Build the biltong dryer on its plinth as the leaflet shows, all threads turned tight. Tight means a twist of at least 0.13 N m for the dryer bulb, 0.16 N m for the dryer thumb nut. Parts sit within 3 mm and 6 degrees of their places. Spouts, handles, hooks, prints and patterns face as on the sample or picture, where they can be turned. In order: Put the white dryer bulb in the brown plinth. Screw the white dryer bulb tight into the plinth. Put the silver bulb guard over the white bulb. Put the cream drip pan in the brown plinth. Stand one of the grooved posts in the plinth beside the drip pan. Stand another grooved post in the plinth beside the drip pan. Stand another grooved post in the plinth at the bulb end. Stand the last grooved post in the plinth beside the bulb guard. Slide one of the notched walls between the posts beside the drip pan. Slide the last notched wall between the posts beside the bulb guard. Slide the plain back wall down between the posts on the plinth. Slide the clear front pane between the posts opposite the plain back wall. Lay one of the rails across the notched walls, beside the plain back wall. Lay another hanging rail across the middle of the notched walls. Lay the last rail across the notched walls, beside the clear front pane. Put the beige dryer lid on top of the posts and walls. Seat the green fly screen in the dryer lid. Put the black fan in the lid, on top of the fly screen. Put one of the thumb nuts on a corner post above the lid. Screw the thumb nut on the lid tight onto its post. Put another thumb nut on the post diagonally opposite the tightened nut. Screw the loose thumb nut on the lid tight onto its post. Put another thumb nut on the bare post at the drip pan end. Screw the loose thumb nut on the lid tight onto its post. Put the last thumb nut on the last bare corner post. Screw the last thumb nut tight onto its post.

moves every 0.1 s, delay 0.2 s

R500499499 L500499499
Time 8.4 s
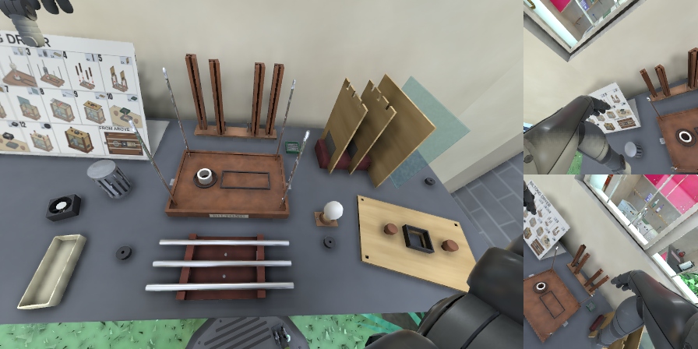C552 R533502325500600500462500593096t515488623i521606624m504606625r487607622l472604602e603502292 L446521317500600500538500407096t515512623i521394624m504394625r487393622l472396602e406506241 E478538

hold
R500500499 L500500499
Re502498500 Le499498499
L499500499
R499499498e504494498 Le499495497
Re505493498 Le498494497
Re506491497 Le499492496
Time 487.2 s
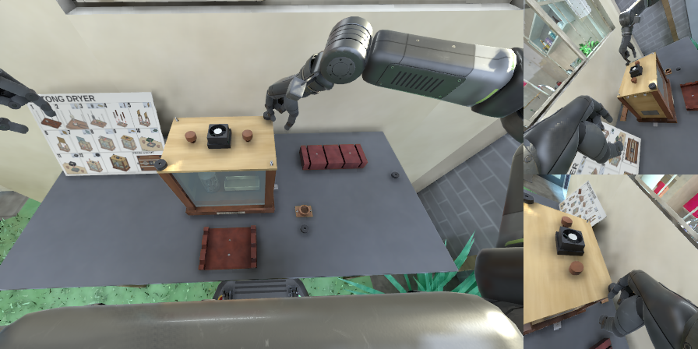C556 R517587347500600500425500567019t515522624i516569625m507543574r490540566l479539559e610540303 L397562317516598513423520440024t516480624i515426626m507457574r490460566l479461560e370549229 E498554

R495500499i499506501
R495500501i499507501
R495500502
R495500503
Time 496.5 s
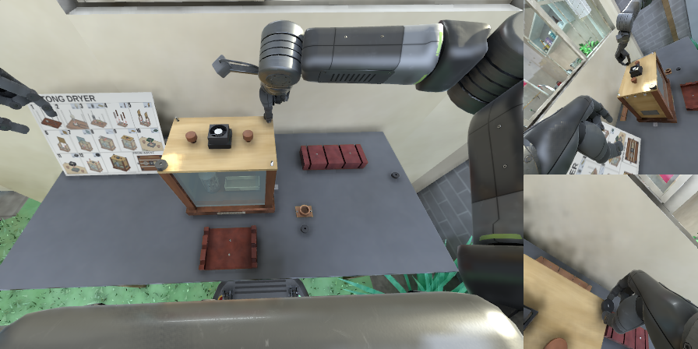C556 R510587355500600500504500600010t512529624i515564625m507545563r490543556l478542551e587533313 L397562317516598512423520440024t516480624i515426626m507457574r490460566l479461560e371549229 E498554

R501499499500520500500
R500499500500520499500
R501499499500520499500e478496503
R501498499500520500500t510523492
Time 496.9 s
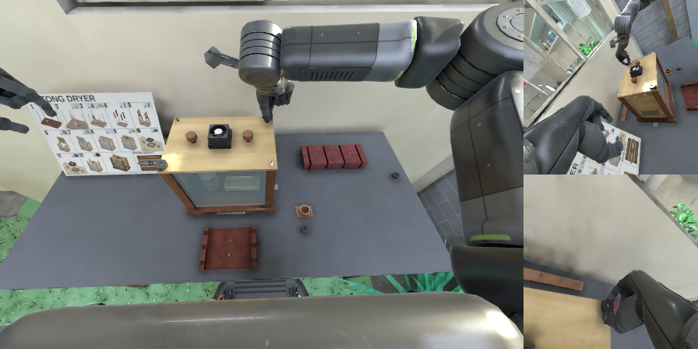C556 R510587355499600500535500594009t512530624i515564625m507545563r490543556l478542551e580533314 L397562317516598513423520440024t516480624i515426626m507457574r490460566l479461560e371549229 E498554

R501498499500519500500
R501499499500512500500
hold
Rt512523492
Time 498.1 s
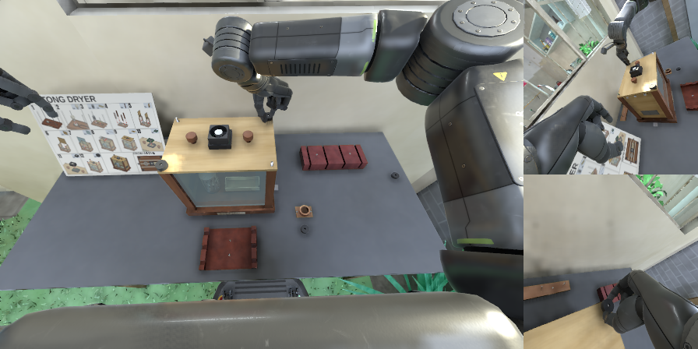C556 R510587355500600500570500571008t511531624i515564625m507545563r490543556l478542551e568531315 L397562317516598512423520440024t516480624i515426626m507457574r490460566l479461560e371549229 E498554

R501499499500506500500
hold
hold
Rt510520494i502484495
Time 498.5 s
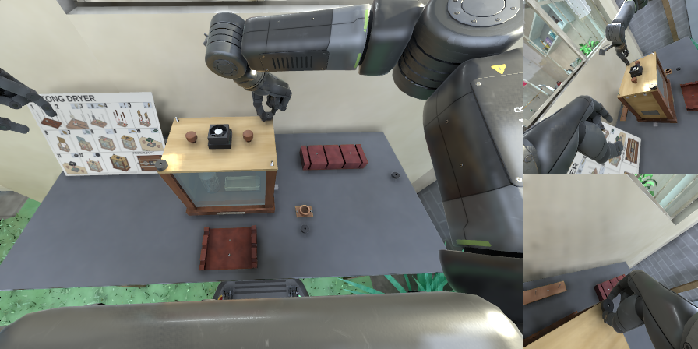C556 R510587355500600500578500563008t512531624i515564625m507545563r490543556l478542551e565528315 L397562317516598512423520440024t516480624i515426626m507457574r490460566l479461560e371549229 E498554

Rt504507499i501494499
Rt500499500i500501500
Rt500499500i500501500
R501499499t501498500i500502500
Rt501498500i500502500
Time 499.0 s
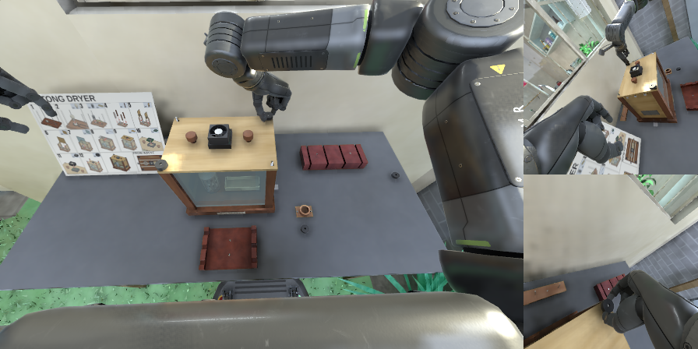C556 R510587355500600500578500562011t511529624i516565625m507545563r490543556l478542551e565528315 L397562317516598512423520440024t516480624i515426626m507457574r490460566l479461560e371549229 E498554

Rt502493500i500506500m500500502r500499502l500499501
Rt502491500i500508500m500499506r500497503
Rt502493500i499506500m500498507r500499505l501498505
Rm499499507r500499504l501499504
Rt501499500m499500505r500500507l501499506
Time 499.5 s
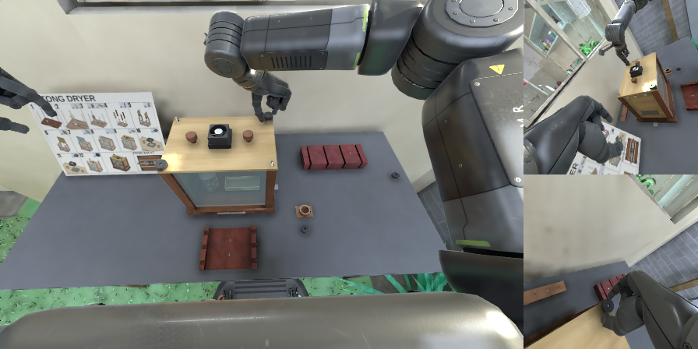C556 R510587355500600500578500562020t513523624i516571625m507544565r490541557l478541551e565528315 L397562317516598512423520440024t516480624i515426626m507457574r490460566l479461560e371549229 E498554

Rt501500500
Rm500500502l500499504
Rl500500502
Rl500500501
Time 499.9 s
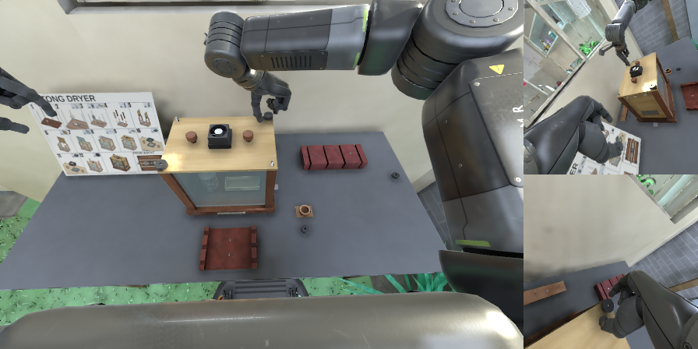C556 R510587355500600500578500562024t514519624i515574625m506543573r490540564l479540558e565528315 L397562317516598512423520440024t516480624i515426626m507457574r490460566l479461560e371549229 E498554

R501498499m500501501
R501492499
R501484499e497484495
R501472499500497500500e499474491
R502465499500493500500e503476491
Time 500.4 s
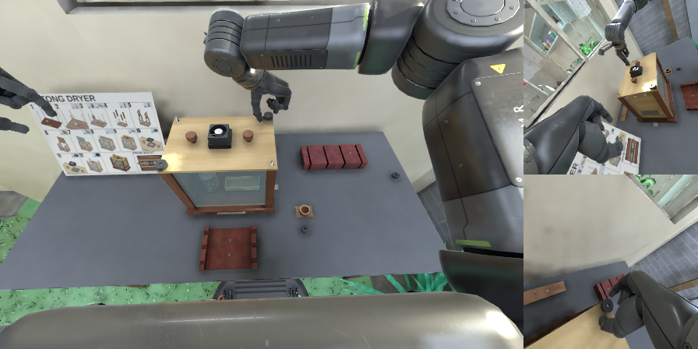C556 R510586354500600500578500562024t515520624i515574625m506543574r490540566l479539559e565528315 L397562317516598512423520440024t516480624i515426626m507457574r490460566l479461560e371549229 E498554

R506471500500491501500e511484493
R512481503500490501500
R524496506500488500500
R534509509500486500500
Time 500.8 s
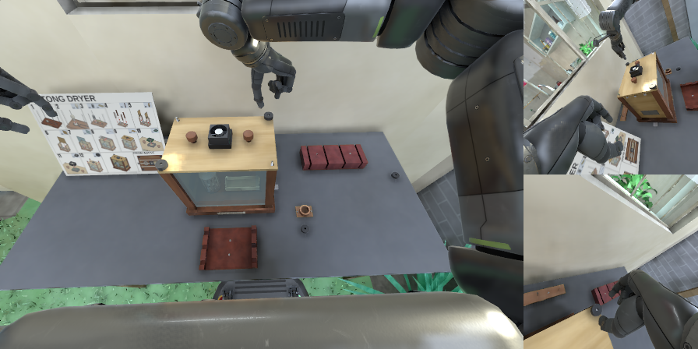C556 R511574355500600500573500569024t515520624i515574625m506544574r490540566l479539559e567518311 L398562317516598512423520440024t516480624i515426626m507457574r490460566l479461560e371549229 E498554

R542516512500485500500
R546518513501484500500
R547518512501483500500
R546518512500483500500
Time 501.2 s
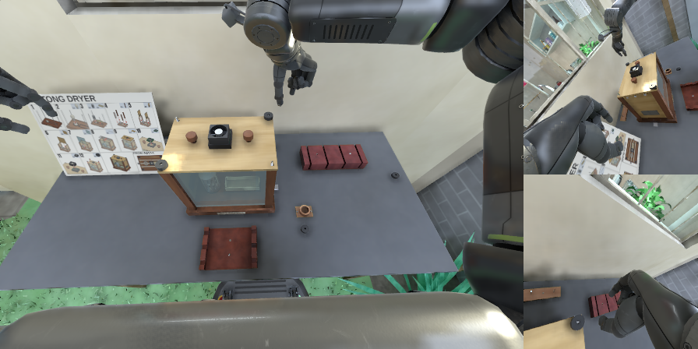C556 R524576359500600500557500582024t515520624i515574625m506544574r490540566l479539559e583520310 L398562317516598512423520440024t516480624i515426626m507457574r490460566l479461560e371549229 E498554

R546518512500483500500
R547518511500483500500
R548519508500483500500
R548519506500483500500e539517472
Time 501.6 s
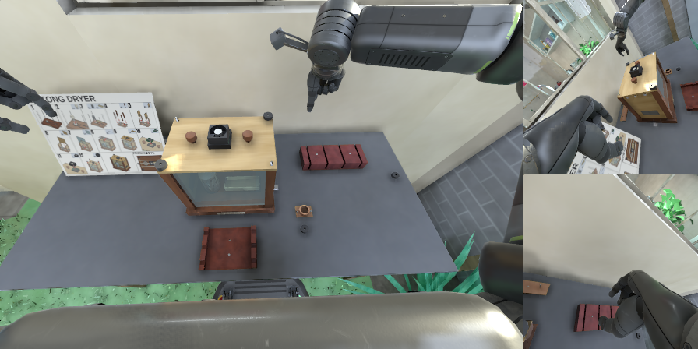C556 R544584366500600500534500594024t515520624i515574625m506544574r490540566l479539559e605528303 L397562317516598513423520440024t516480624i515426626m507457574r490460566l479461560e371549229 E498554

R548519503500483500500e535514470
R548518501501483501500e531515470
R547519498500482501500
R547519495500482500500
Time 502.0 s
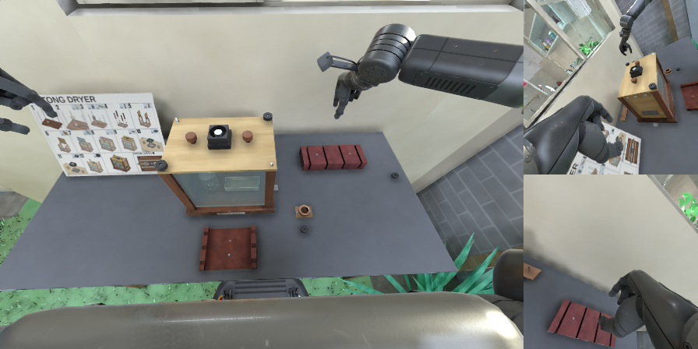C556 R564593369500600500508500600024t515520624i515574625m506544574r490540566l479539559e622536292 L397562317516598513423520440024t516480624i515426626m507457574r490460566l479461560e370549229 E498554

R548520492500482500500
R548519490500482500500
R546518488501483500500
R545519485501483500500
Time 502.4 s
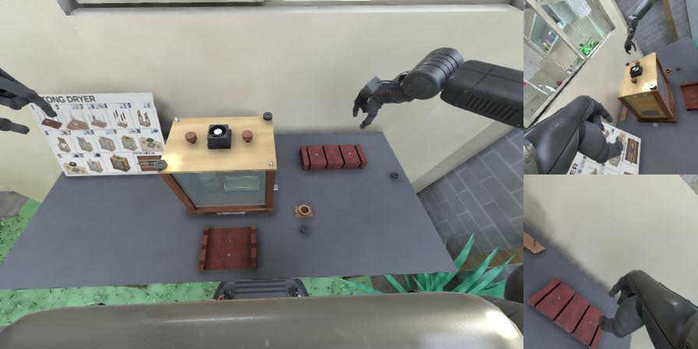C556 R585602368500600499481500598024t515520624i515574625m506544574r490540566l479539559e633544279 L397562317516598513423520440024t516480624i515426626m507457574r490460566l479461560e370549229 E498554

R545519483500482499500
R545519482500482499500
R543518482500483500500
R544519481500483500500
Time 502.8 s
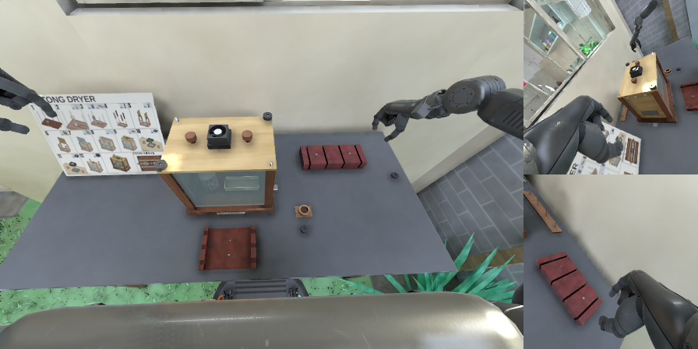C556 R605611362500600500457500590024t515520624i515574625m506544574r490540566l479539559e639549268 L397562317516598513423520440024t516480624i515426626m507457574r490460566l479461560e370549229 E498554

R542522482500483500500
R538526484500484500500e499506504
R529534487500488500500e497508510
R521539491500491499500e495512512
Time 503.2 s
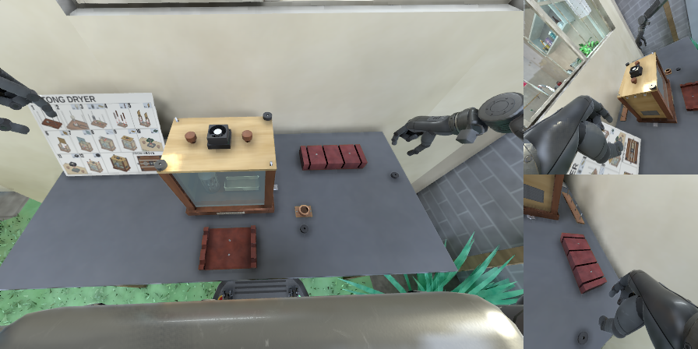C556 R624620354499600500436500576024t515520624i515574625m506544574r490540566l479539559e641553263 L397562317516598513423520440024t516480624i515426626m507457574r490460566l479461560e370549229 E498554

R511539495500495499500e494513513
R503533499
R500524500
R500514500
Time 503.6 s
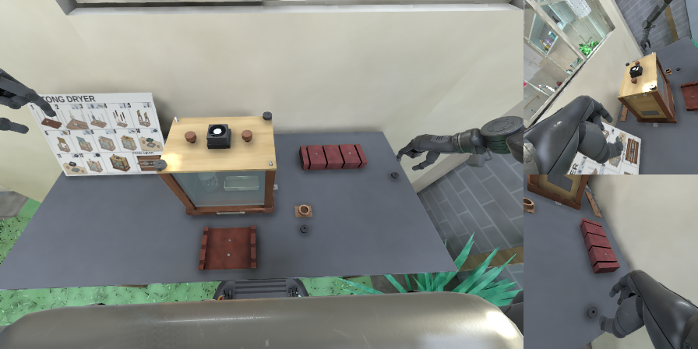C556 R634636350500600500426500567024t515520624i515574625m506544574r490540566l479539559e639558268 L397562317516598513423520440024t516480624i515426626m507457574r490460566l479461560e370549229 E498554

R500506500
hold
hold
hold
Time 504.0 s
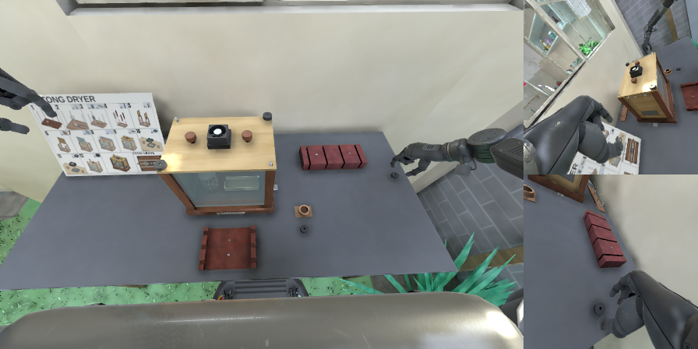C556 R634643350500600500426500567024t515520624i515574625m506544574r490540566l479539559e637561270 L397562317516598513423520440024t516480624i515426626m507457574r490460566l479461560e370549229 E498554

hold
hold
R499499500
hold
R499499501
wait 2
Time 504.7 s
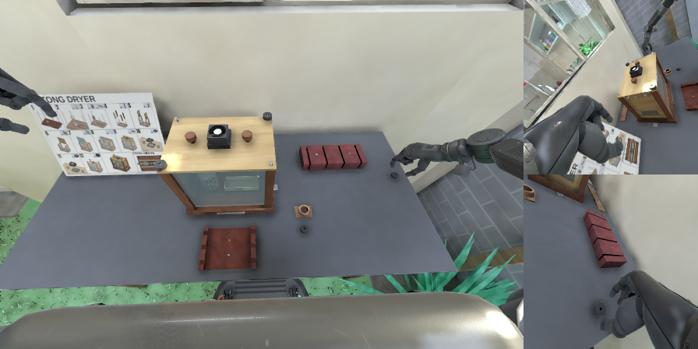C556 R634643350500600500426500567024t515520624i515574625m506544574r490540566l479539559e637561270 L397562317516598513423520440024t516480624i515426626m507457574r490460566l479461560e370549229 E498554

R500503499
R500508499500499500500
R500514500
R500517500
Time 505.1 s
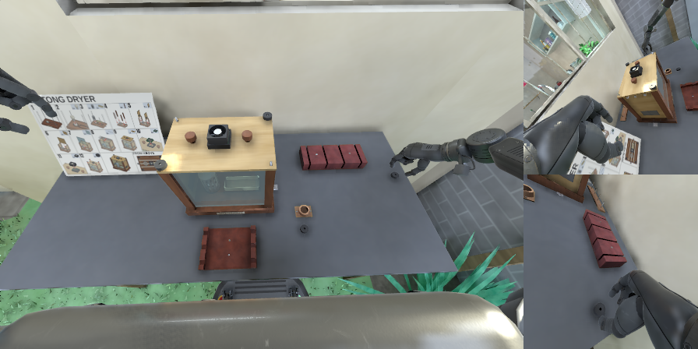C556 R634644350500600500426500567024t515520624i515574625m506544574r490540566l479539559e637561271 L397562317516598513423520440024t516480624i515426626m507457574r490460566l479461560e370549229 E498554

R500514500
R500508500e498509500
R500503500
hold
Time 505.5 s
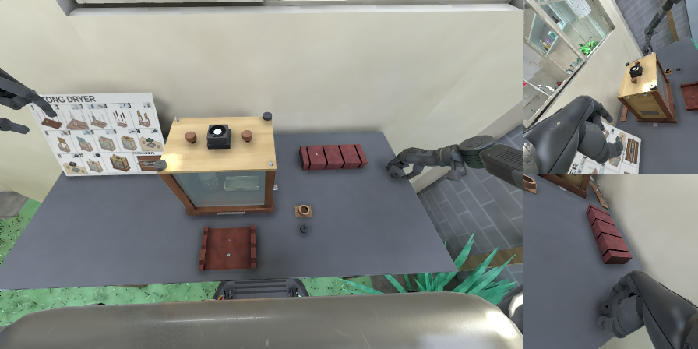C556 R634650350500600500425500566024t515520624i515574625m506544574r490540566l479539559e636565273 L397562317516598513423520440024t516480624i515426626m507457574r490460566l479461560e370549229 E498554

R500499500
Rt500503500i500497500
Rt500505500i500495500
Rt500505500
Rt500504500i500495500
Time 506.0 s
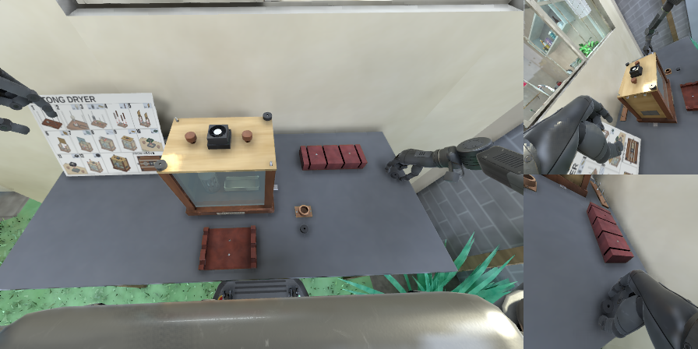C556 R634652350500600500425500566022t515521624i515573625m506544574r490540566l479539559e635567273 L397562317516598513423520440024t516480624i515426626m507457574r490460566l479461560e370549229 E498554

Rt500504500i500495500
Rt500504500i500495500
Rt500504500i500495500
Rt500504500i500495500
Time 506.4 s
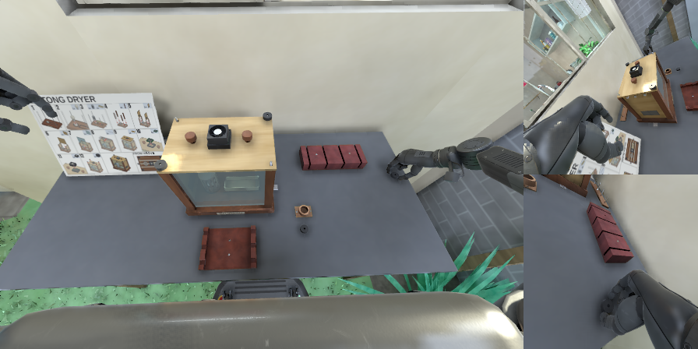C556 R634652350500600500425500566014t515526624i515567625m506544574r490540566l479539559e635567273 L397562317516598513423520440024t516480624i515426626m507457574r490460566l479461560e370549229 E498554

Rt500503499i500496499
Rt500507498i501493498m500500497r500500498l500500498
Rt501508497i502492497r500500497l501500497
Rt500510498i501491498m500500497
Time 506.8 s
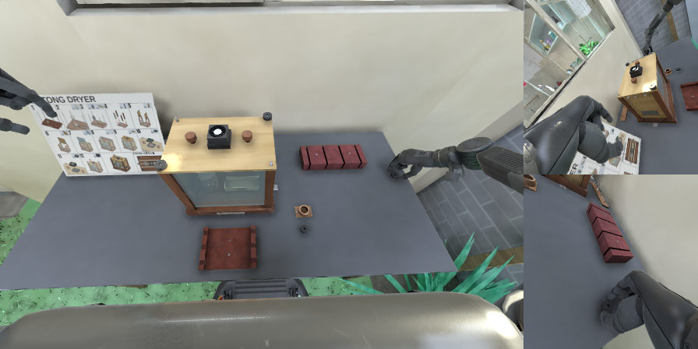C556 R634651350500600500425500566012t515528625i515565626m506544574r490540566l479539559e635567273 L397562317516598513423520440024t516480624i515426626m507457574r490460566l479461560e370549229 E498554

Rm500500497r500500497l501501497
Rt500509498m500500497r500500497
Rm500500497l500500498
Rm500500497r500500497l500500498
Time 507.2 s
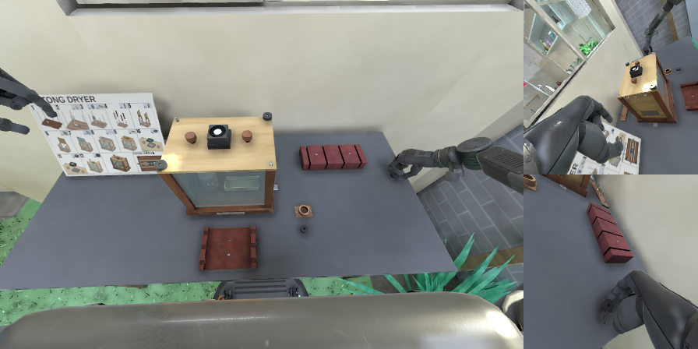C556 R634651350500600500425500566010t515529624i515565626m506544570r490540562l479540556e635567273 L397562317516598513423520440024t516480624i515426626m507457574r490460566l479461560e370549229 E498554

R500497500
R500495500m500500497r499501497l500501498
R499489500
R496484499m500500497l500501498
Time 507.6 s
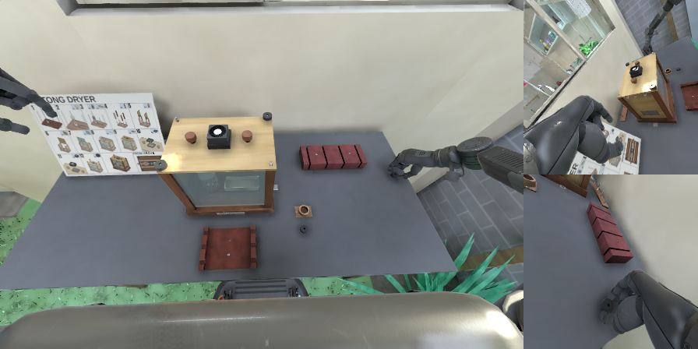C556 R634651350500600500425500566010t515529624i515565626m506544567r491540559l479540553e635567272 L397562317516598513423520440024t516480624i515426626m507457574r490460566l479461560e370549229 E498554

R489478497
R481474494500499500500t500508498m500501498r500501499l500501499
R470474492500498500500
R462475490500498500500
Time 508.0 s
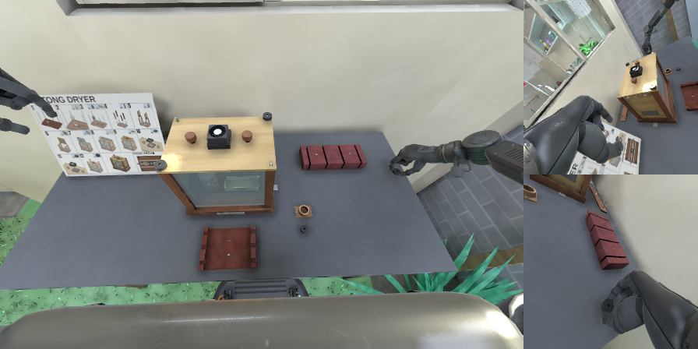C556 R631643350500600500425500566010t515529624i515565626m507544564r490541557l478541551e638563269 L397562317516598513423520440024t516480624i515426626m507457574r490460566l479461560e370549229 E498554

R458475489500498501500r500502499
R456474488500497501500
R454473488500497500500
R454473488500497500500
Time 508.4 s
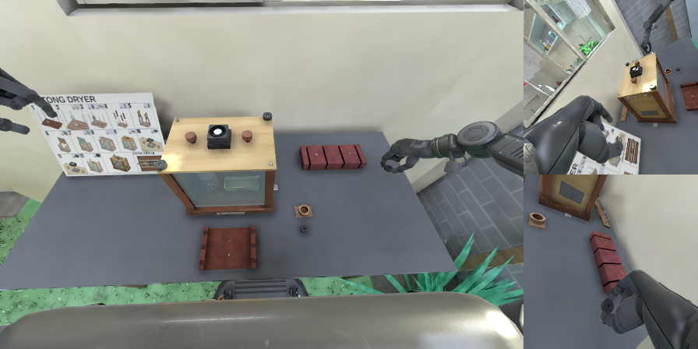C556 R614632345500600500423500564011t515529624i515565626m507545563r490543556l478542551e641557261 L397562317516598513423520440024t516480624i515426626m507457574r490460566l479461560e370549229 E498554

R455473488500497501500
R454473488499497501500
R454473488
R455473488500498500500e499493507
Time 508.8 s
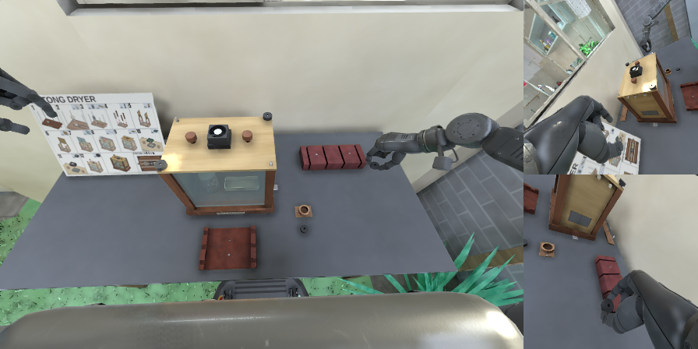C556 R594621339500600501420500560011t515529624i515565626m507545563r490543556l478542551e643554257 L397562317516598513423520440024t516480624i515426626m507457574r490460566l479461560e370549229 E498554

R456474488500497500500
R454473489500497501500
R454473488499497501500
R455474488
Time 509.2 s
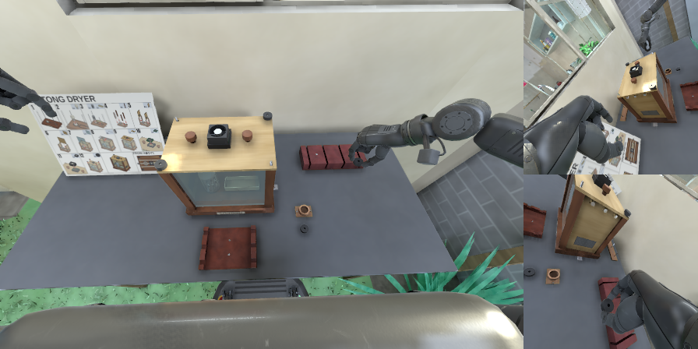C556 R574609333500600501418500557011t515529624i515565626m507545563r490543556l478542551e642552259 L397562317516598513423520440024t516480624i515426626m507457574r490460566l479461560e370549229 E498554

R455473488500498500500
R456474488500497500500e489488527
R455473488500497501500
R455473489500497501500
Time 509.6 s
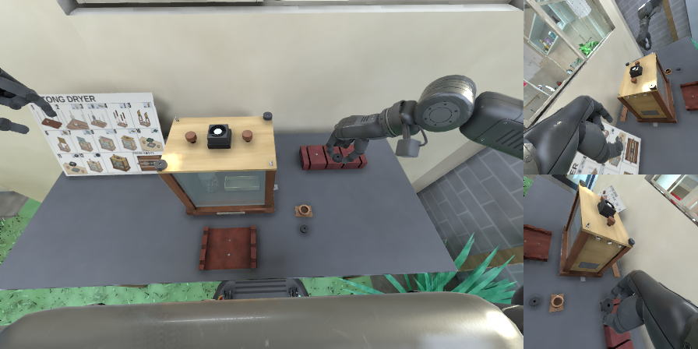C556 R554597327500600501416500554011t515529624i515565626m507545563r490543556l478542551e639549268 L397562317516598513423520440024t516480624i515426626m507457574r490460566l479461560e370549229 E498554

R455473489
R457474488499498500500
R458475489499497500500e473480532
R460476489500497501500e471477528
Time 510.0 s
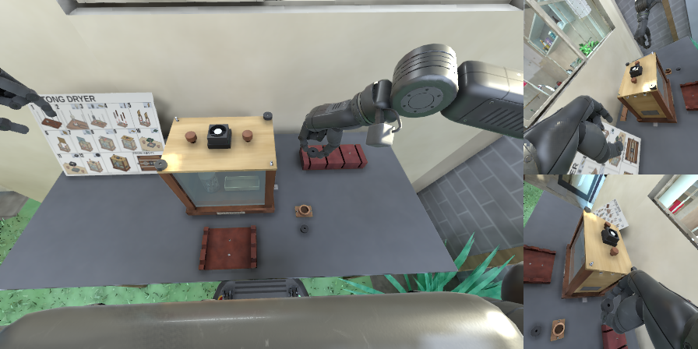C556 R534585321500600500414500551011t515529624i515565626m507545563r490543556l478542551e631543282 L397562317516598513423520440024t516480624i515426626m507457574r490460566l479461560e370549229 E498554

R464480490500498501500
R469486491500498500500
R478499494500498500500
R487511496500498501500
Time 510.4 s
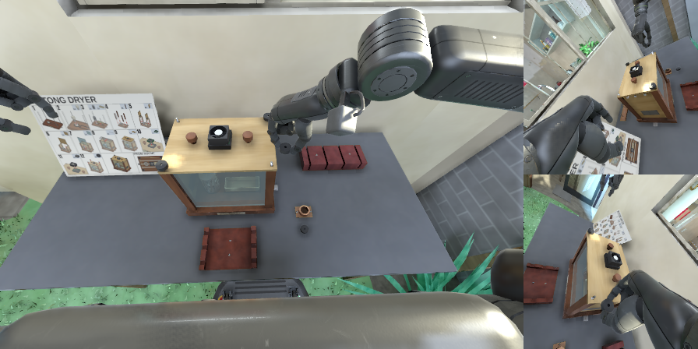C556 R517577317500600500412500547011t515529624i515565626m507545563r490543556l478542551e619535295 L397563318516598513423520440024t516480624i515426626m507457574r490460566l479461560e371549229 E498554

R495515498
R499512499
R500508499
R501504499
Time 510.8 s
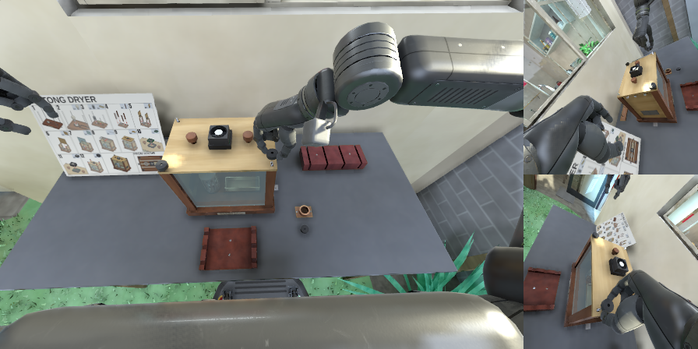C556 R512581315500600500411500545011t515529624i515565626m507545563r490543556l478542551e613535300 L397563317516598512423520440024t516480624i515426626m507457574r490460566l479461560e371549229 E498554

R501501500
hold
hold
hold
hold
